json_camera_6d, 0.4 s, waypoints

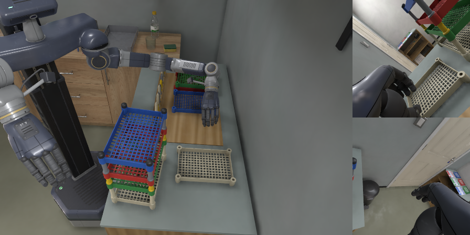R -305 109 597, -4 70 71, 72 51 -47, 96, tips 15 -12 123, 21 106 124, 4 106 125, -13 107 122, -28 104 102. L 138 20 1093, 5 91 40, 22 -40 89, 26, tips 15 -26 124, 21 -68 125, 4 -67 125, -13 -68 121, -28 -69 110. Base. Camera 945, 4 -71 -71
{"right": {"position": [-0.305, 0.109, 0.597], "rotation": [0.695, -0.492, 0.525, 0.718, 0.513, -0.470], "gripper": 0.096, "thumb": [0.015, -0.012, 0.123], "index": [0.021, 0.106, 0.124], "middle": [0.004, 0.106, 0.125], "ring": [-0.013, 0.107, 0.122], "little": [-0.028, 0.104, 0.102]}, "left": {"position": [0.138, 0.020, 1.093], "rotation": [-0.974, -0.048, 0.220, 0.220, -0.401, 0.889], "gripper": 0.026, "thumb": [0.015, -0.026, 0.124], "index": [0.021, -0.068, 0.125], "middle": [0.004, -0.067, 0.125], "ring": [-0.013, -0.068, 0.121], "little": [-0.028, -0.069, 0.110]}, "base": [0.000, 0.000, 0.000]}

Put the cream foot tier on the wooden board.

{"right": {"position": [-0.304, 0.109, 0.598], "rotation": [0.695, -0.491, 0.526, 0.718, 0.512, -0.471], "gripper": 0.096, "thumb": [0.015, -0.012, 0.123], "index": [0.021, 0.106, 0.124], "middle": [0.004, 0.106, 0.125], "ring": [-0.013, 0.107, 0.122], "little": [-0.028, 0.104, 0.102]}, "left": {"position": [0.139, 0.020, 1.094], "rotation": [-0.975, -0.047, 0.219, 0.219, -0.400, 0.890], "gripper": 0.027, "thumb": [0.016, -0.026, 0.124], "index": [0.021, -0.068, 0.126], "middle": [0.003, -0.068, 0.125], "ring": [-0.012, -0.068, 0.122], "little": [-0.028, -0.069, 0.110]}, "base": [0.011, -0.003, -0.075]}
